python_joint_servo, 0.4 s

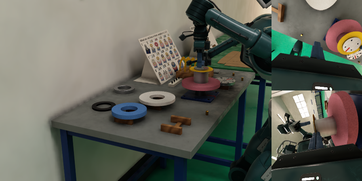R joints 57 80 -87 93 -2 79 -30, 360 -274 152, -4 100 -1, 0 -1 -100, 0. L joints 119 4 -105 101 -63 74 89, 350 -57 212, 1 0 -100, 0 -100 0, 0. Torso joints 420. Base. Camera 173 1563 620, 28 -91 -31, -96 -28 -3
right.servo_j([0.992, 1.392, -1.525, 1.622, -0.038, 1.371, -0.529])
right.gripper.move(0.000)
left.servo_j([2.084, 0.077, -1.828, 1.755, -1.093, 1.297, 1.547])
left.gripper.move(0.000)
torso.move(0.420)
base.move(0.000, 0.000, 0.000)

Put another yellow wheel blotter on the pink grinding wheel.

right.servo_j([1.052, 1.356, -1.650, 1.577, -0.015, 1.378, -0.598])
left.servo_j([2.086, 0.077, -1.826, 1.754, -1.090, 1.300, 1.545])
torso.move(0.418)
